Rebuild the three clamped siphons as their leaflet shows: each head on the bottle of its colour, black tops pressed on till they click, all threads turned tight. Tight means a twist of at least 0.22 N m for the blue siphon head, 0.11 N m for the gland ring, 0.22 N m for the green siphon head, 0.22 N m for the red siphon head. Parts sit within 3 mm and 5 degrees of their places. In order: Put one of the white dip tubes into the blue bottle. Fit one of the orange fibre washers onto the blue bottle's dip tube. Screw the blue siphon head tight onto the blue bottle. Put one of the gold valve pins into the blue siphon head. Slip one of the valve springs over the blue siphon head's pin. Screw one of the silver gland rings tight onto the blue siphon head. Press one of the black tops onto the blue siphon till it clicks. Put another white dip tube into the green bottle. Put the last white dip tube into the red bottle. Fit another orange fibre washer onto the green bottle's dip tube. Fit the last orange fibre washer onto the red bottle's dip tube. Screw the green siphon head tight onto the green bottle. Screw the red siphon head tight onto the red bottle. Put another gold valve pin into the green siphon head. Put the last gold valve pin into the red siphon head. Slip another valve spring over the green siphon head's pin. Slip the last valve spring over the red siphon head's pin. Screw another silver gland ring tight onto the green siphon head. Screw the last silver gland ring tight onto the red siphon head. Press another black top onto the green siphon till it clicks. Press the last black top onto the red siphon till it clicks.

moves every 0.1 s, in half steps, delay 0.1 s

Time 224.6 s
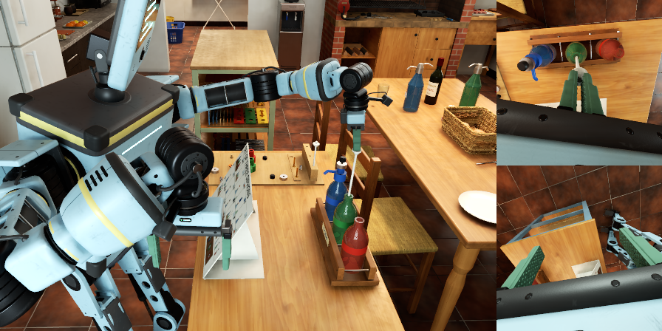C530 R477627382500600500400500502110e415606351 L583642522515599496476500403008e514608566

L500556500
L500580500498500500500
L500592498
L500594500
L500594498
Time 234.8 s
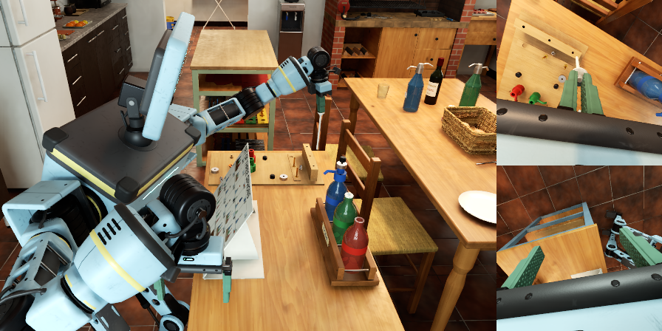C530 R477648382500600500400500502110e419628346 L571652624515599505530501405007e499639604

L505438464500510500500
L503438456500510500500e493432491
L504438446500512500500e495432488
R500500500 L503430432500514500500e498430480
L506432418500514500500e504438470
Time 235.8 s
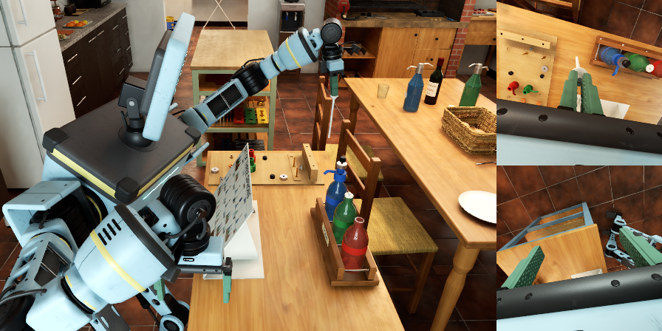C530 R477648382500600500400500502110e419628346 L575622587516599501506500400007e502611592

L511484392500516500500e521484458
L510490394500516500500e524486456
L510494394500514500500e522488454
L513500393498514500500e522488452
L512504395498516500500
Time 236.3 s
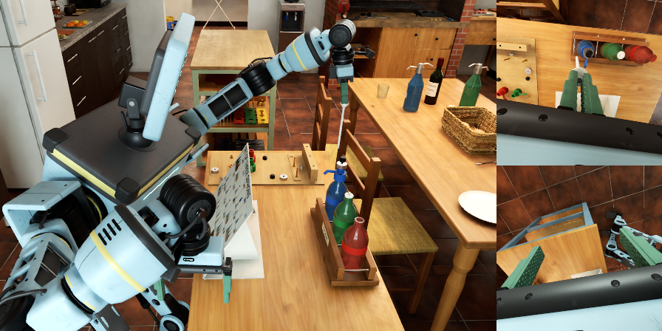C530 R477648382500600500400500502110e419628346 L579619555516599499490501401007e509606578

L510508394500516500500
L510514394500516500500
L510514394500516500500
L512518395500516500500
L512522397498516500500e515498435
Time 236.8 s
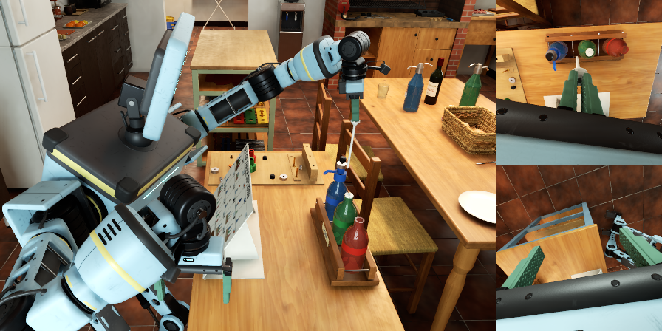C530 R477648382500600500400500502110e419628346 L581621529515599497477501403007e514605565

L510526396498514500500
L510530398500514500500
L510536400500516500500
L511542407500516500500
L508546418500512500500
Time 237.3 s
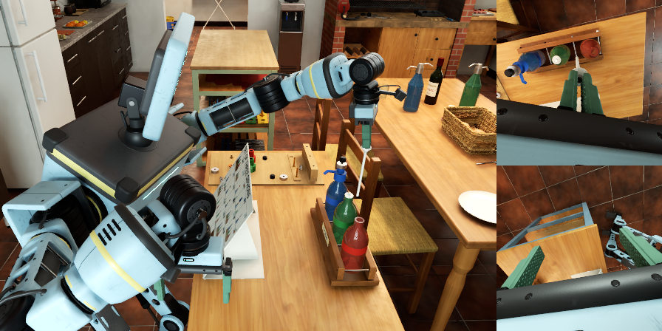C530 R477648382500600500400500502110e419628346 L585631499514599494461500408007e518608541

L506544444500508500500
L502534472
L501518490
hold
hold
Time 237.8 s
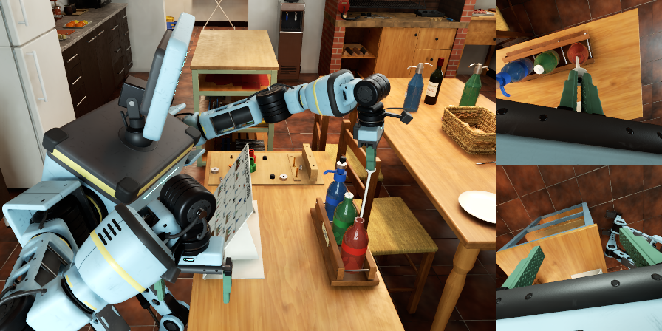C530 R477648382500600500400500502110e419628346 L586638491514599494458500409007e520611537

hold
L496508498
L492518495
L494528498e502508524
L498538500498500500500
L498558500
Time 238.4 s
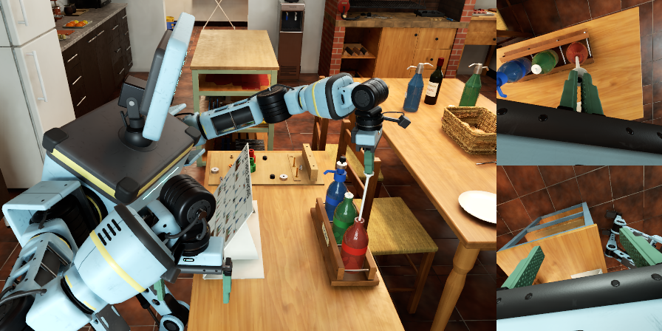C530 R477648382500600500400500502110e419628346 L585643490514599494458501409007e521613541

L500580500
L500592500
L500592500e510540527
L500590500e510536521
L500586500e507534517
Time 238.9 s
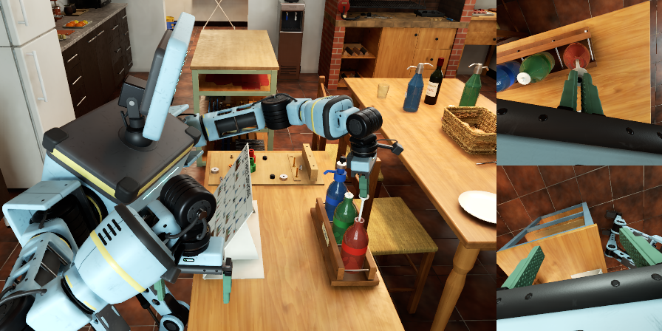C530 R477648382500600500400500502110e419628346 L585663491514599494458500409007e524622548

L500568500
L500550500
L500534498
L500524500
L500512500
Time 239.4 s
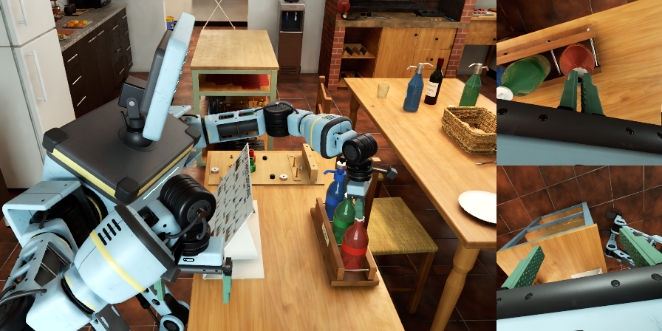C530 R477648382500600500400500502110e419628346 L585680491515599494458500409007e525630550

hold
hold
hold
L498500500500500500512
hold
hold
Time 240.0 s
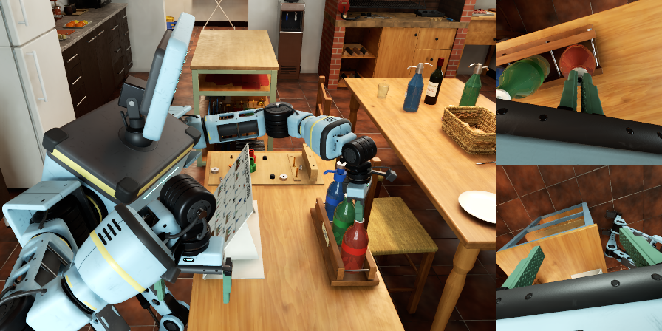C530 R477648382500600500400500502110e419628346 L585681490515599494458500409020e525630551

L500502500
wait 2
L498484506
L491468517
L472466544500492500500
L456478569500484502519
